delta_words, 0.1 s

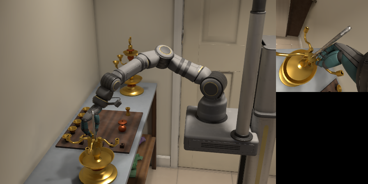R -197 667 1076, 5 100 -8, -87 0 -49, 7, tips 14 30 105, 18 50 105, 4 48 105. Base. Camera 857, -1 42 91, 100 2 0

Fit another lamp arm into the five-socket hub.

R near 1 ccw 1 open 2t500500500i500502500m500502500 B500500500
